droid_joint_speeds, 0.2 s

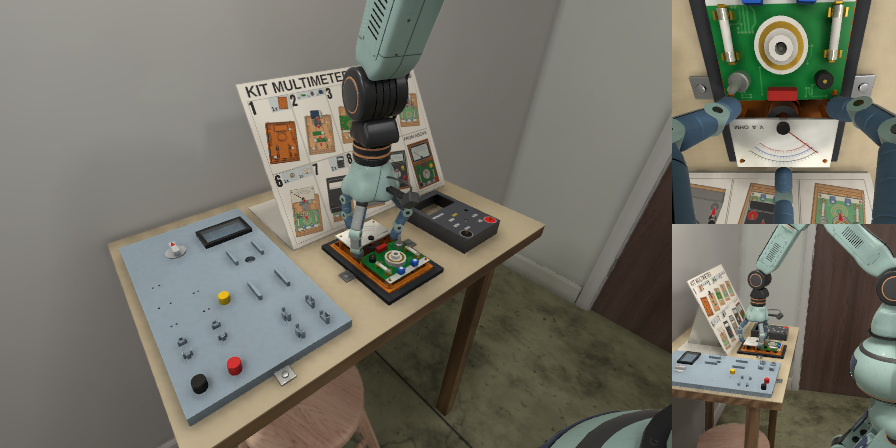R joints 6 38 107 0 28 -73, 468 -51 24, 1 -1 -100, 39 92 -1, 84, tips 0 -49 146, 42 24 146, -46 26 147. Torso joints 290. Camera 33 255 399, 73 -40 -55, -49 -87 -1

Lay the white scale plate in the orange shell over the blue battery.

[0.00, -0.02, 0.01, 0.00, 0.01, 0.00, 0.42, 0.000, 0.001, 0.005, -0.003, -0.003, 0.005, 0.011, -0.005, 0.000, 0.000]
